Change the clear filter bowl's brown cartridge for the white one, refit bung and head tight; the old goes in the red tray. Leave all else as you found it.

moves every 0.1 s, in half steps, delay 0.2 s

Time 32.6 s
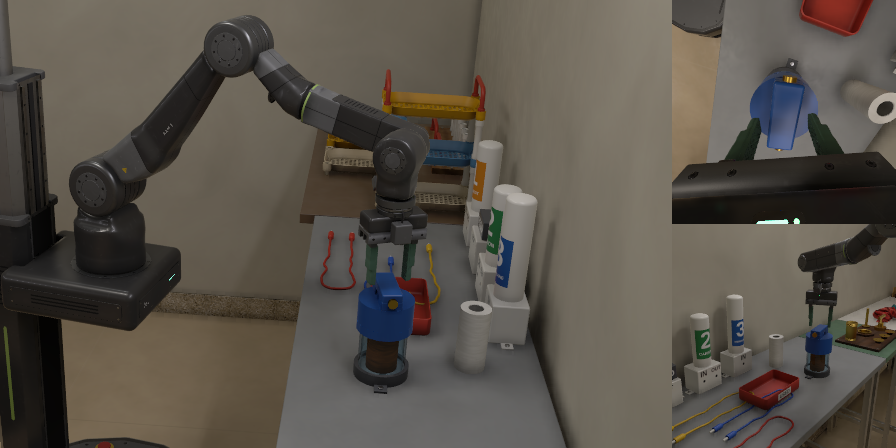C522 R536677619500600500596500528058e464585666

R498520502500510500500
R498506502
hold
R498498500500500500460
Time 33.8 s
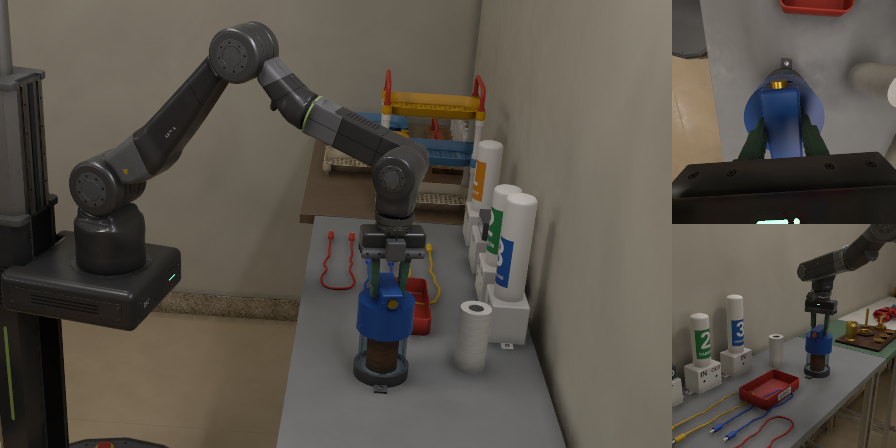C522 R536684619499600500599501512038e466587665

R500498502500400498500
R500498502500398498500
R500498502500398498500
R500498502500396498500
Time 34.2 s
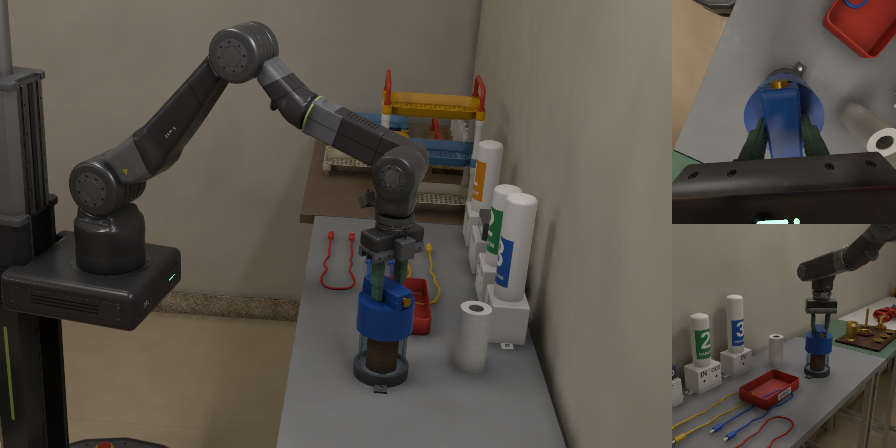C522 R536684619499600500574500567038e466587665

R500498502500396498500
R500498502500398498500
R500498502500398500500
R500498502500396500500
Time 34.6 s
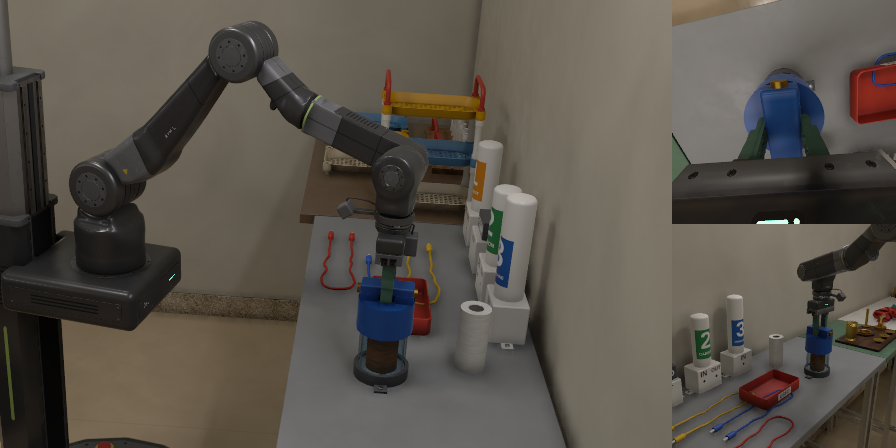C522 R536684619500600500505500600038e466587666

R500498502500396500500
R500498502502398500500
R500498502502398500500
R500498502500396500500
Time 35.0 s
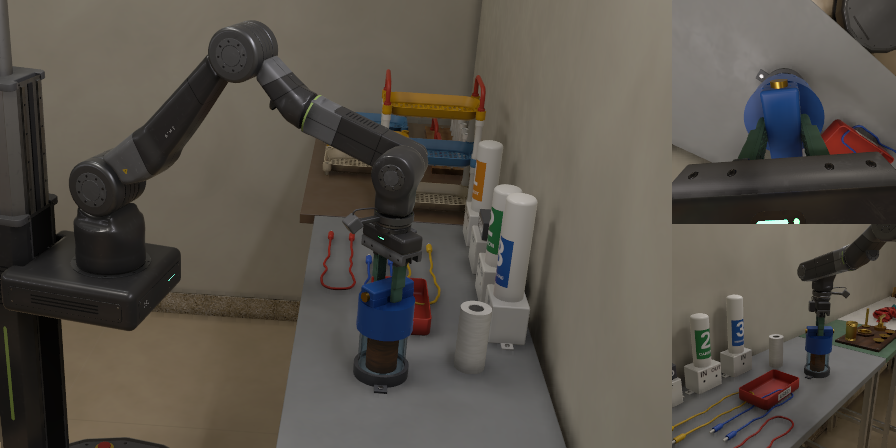C522 R536684619500600500433500574038e466587666

R500498502500396500500
R500498502500404500500
R500498502500442500500
R500498502500480500500
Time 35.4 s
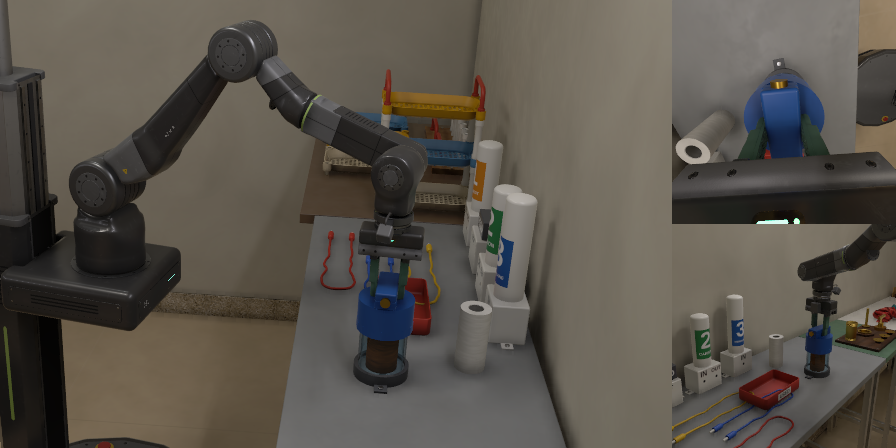C522 R536684619500600500400500506038e466587666

hold
hold
R500498502500502500520
hold
hold
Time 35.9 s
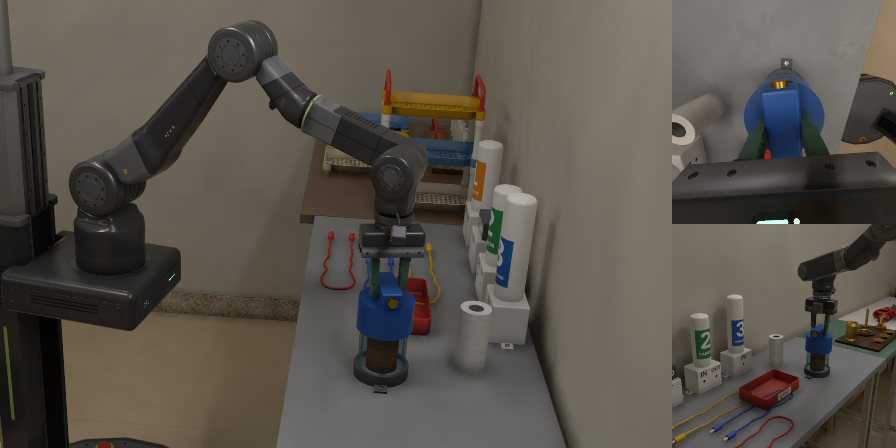C522 R536684619500600500401500488038e466587666

hold
R496492501500502500500
R496466499500516500500
R498444500500536500500
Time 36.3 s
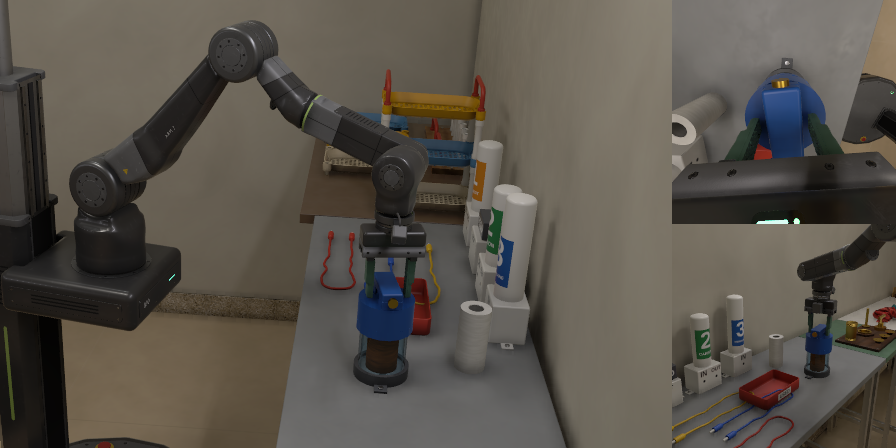C522 R536684619500600500401500489058e466587666

R498458502500566500500
R498486502500592500500
R500498502500604500500
R500498502500606500500
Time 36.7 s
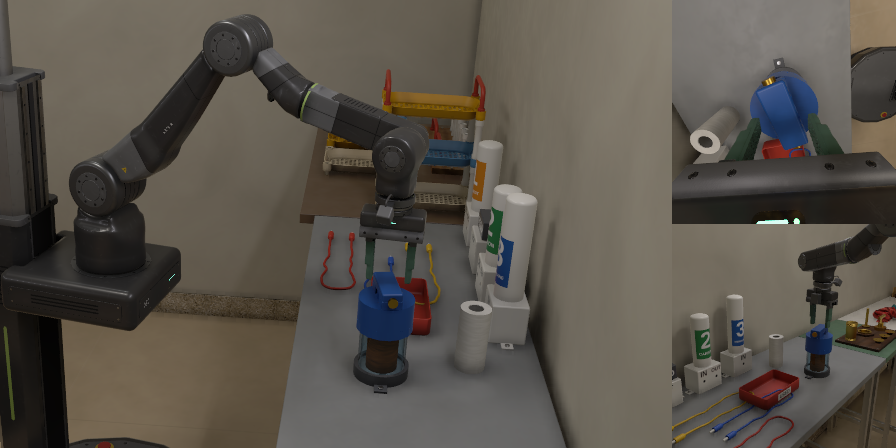C522 R536676619500600500404500526058e463584666

R498498502500606500500
R498500502500606500500
R498500502500608500500
R498498502500608500500
